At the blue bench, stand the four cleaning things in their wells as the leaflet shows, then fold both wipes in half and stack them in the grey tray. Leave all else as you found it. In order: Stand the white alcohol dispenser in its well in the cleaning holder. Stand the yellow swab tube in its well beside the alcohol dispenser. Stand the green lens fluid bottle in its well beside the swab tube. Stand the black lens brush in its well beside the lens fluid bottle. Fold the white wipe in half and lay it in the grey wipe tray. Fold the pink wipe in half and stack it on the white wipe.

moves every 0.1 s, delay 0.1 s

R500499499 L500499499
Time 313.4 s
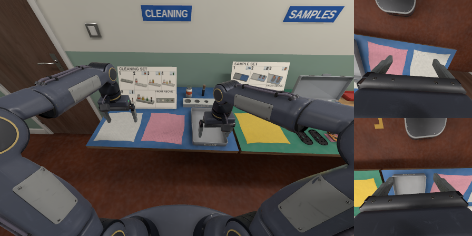C545 R540620341500600500400500497110e573537274 L436611355500600500400500497110e424540278

R500497499 L500497499
R500493499e500493501 L500492499e500493501
R500486499e500485501 L500485499e500485501
R500479499e500480501 L500479499e500480501
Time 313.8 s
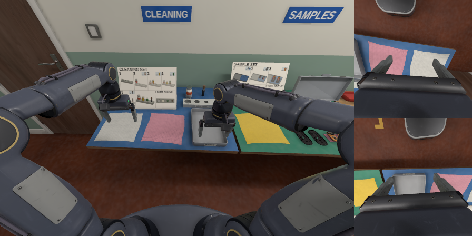C545 R540620341500600500400500497110e573538274 L436611355500600500400500497110e424541278

R500474499e500479499 L500475499e500479500
R500475499e500479499 L500475499e500479500
R500477499e500479500 L501476499e500479500
R500479499e500480501 L501479499e500480501
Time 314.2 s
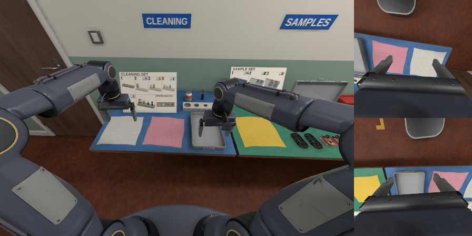C545 R540619341500600500400500497110e573538274 L436610355500600500400500497110e424541278

R501479499e500480501 L500479499e500480501
R501480499e500480501 L500480499e500480501
R500479499e499479501 L500479499e501480501
R500479499e499479501 L500479499e501479501
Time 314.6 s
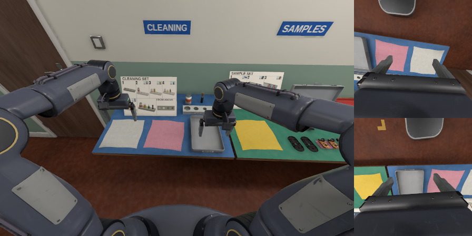C545 R540619341500600500400500497110e573538274 L436610355500600500400500497110e424541278

R500479499e500479501 L500479499e500479501
R500479499e500479501 L500480498e500479501
R500482499e500479501 L500482498e500479501
R500489498e500483502 L500488499e500483502
